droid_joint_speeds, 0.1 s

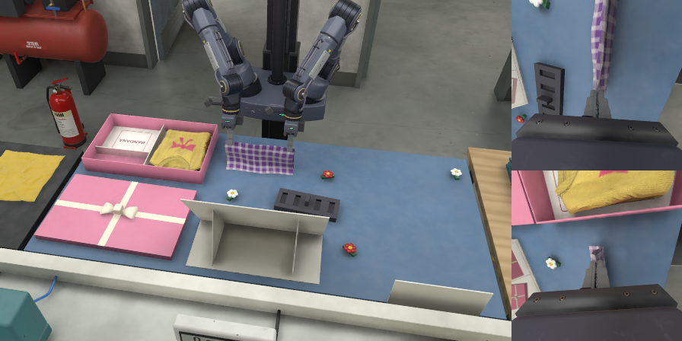R joints -11 33 8 106 -43 42 -42, 481 -107 106, 23 0 -97, -97 -1 -23, 2. L joints -16 32 1 107 -38 40 -46, 480 118 106, 23 0 -97, -97 -1 -23, 2. Torso joints 486. Base. Camera 1776 214 1213, -72 -12 -69, -17 98 0

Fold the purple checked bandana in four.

[-0.22, -0.07, -0.25, 0.42, -0.43, -0.46, 0.52, 1.00, -0.28, -0.07, -0.31, 0.46, -0.48, -0.54, 0.59, 1.00, 0.000, 0.000, 0.000, 0.00]
